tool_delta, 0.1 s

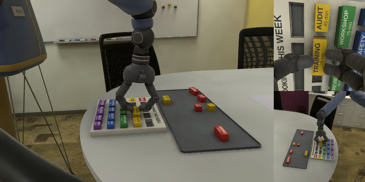R -14 314 786, -12 99 2, -99 -12 -8, 17, tips 0 -21 159, 15 18 160, -15 18 160. Base. Camera 359, -1 29 96, 100 3 0

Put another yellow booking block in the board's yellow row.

R501500503505502500485t500502499i500498499m500497499 B500500500
